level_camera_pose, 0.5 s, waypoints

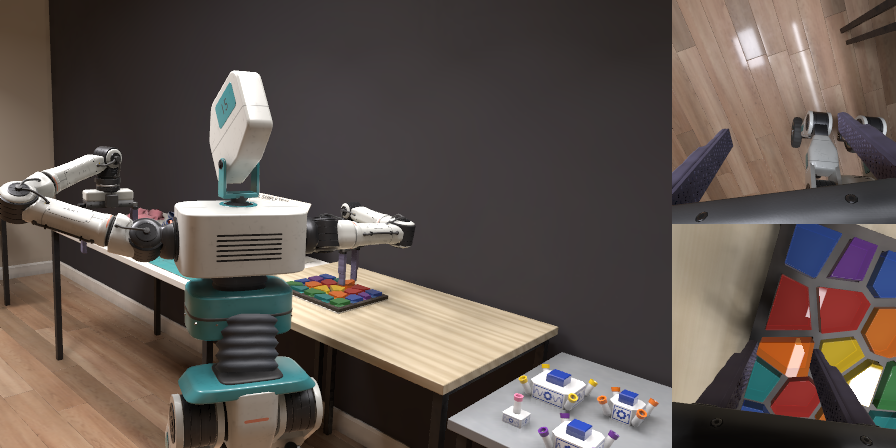R 77 611 2106, 1 100 0, -59 0 -81, 64. L -638 428 1691, 0 100 0, 81 0 59, 128. Base. Camera 656, 1 19 98, 100 -5 0
R519653777501600500441500419064 L340607673500600500581500559128 B500500500

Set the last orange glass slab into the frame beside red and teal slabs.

R519655777501600500441501419056
